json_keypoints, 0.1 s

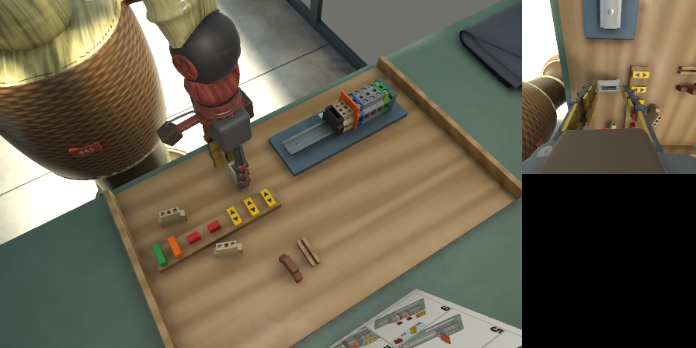R 385 274 68, 0 0 -100, 97 25 0, 52. Camera 738 235 644, -48 12 -87, 33 94 -5
{"arm": {"points": [385.2, 274.1, 188.0, 350.3, 265.3, 68.0, 419.9, 283.3, 68.0]}}

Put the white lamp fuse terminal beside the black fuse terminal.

{"arm": {"points": [384.6, 274.7, 188.4, 359.8, 268.6, 68.4, 409.2, 281.3, 68.4]}}
